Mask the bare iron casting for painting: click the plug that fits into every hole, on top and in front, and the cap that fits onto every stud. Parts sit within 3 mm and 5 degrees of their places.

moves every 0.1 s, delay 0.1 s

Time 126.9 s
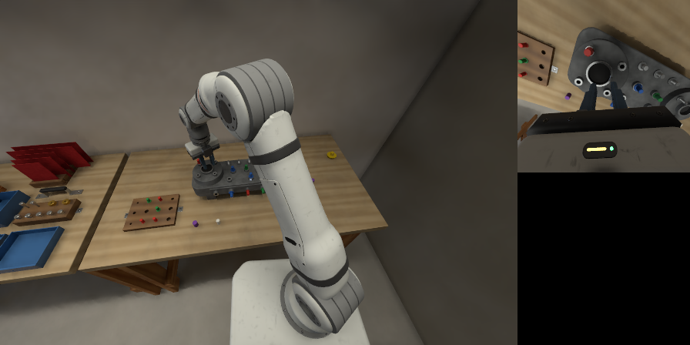C549 R443639378500600500578500562026e496535315 E497549

R447510485
R447512485500499500500
R447513485
R447514485
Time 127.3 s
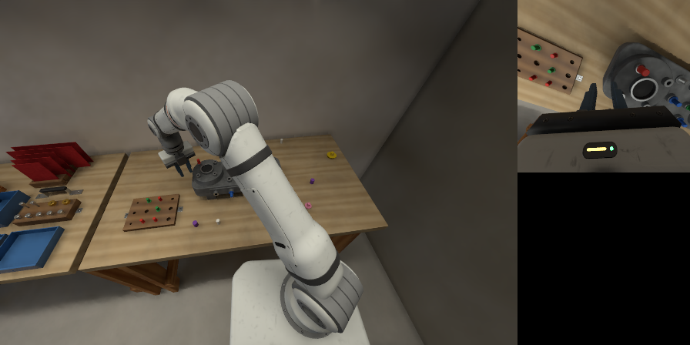C549 R420644371500600500578499563026e483542315 E497549

R448515486
R448517486
R449519486
R451523486
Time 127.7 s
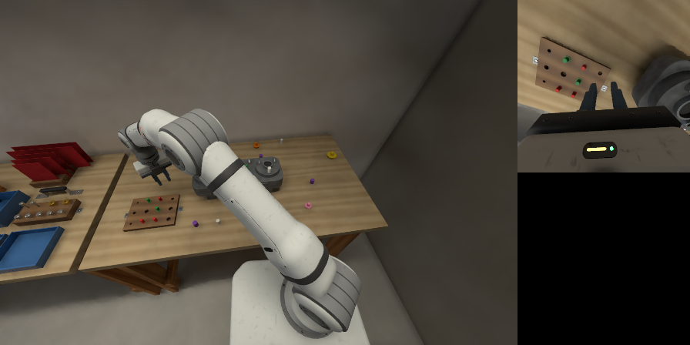C549 R397651365501600500578499563026e469554315 E497549

R453527487
R459531489
R469534491
R480533494
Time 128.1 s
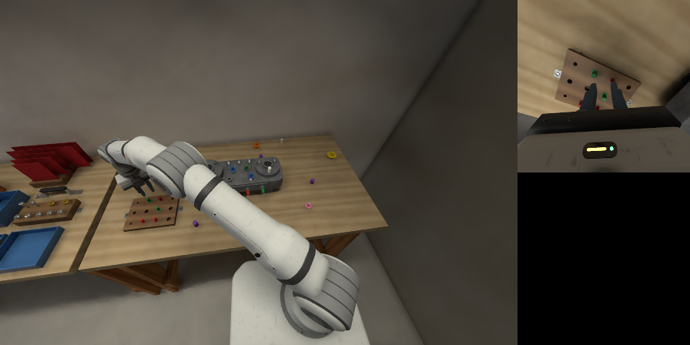C549 R379663359501600500578499563026e456573314 E497549

R490528497
R496521500
R499514500
R500507500
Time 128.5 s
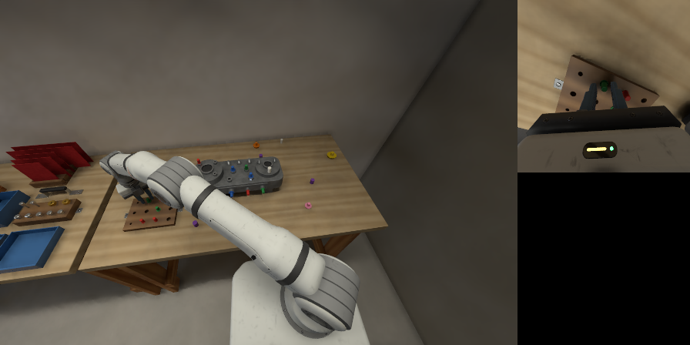C549 R374674358500600500578500563026e451584314 E497549

hold
hold
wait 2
R500500500500500500475
hold
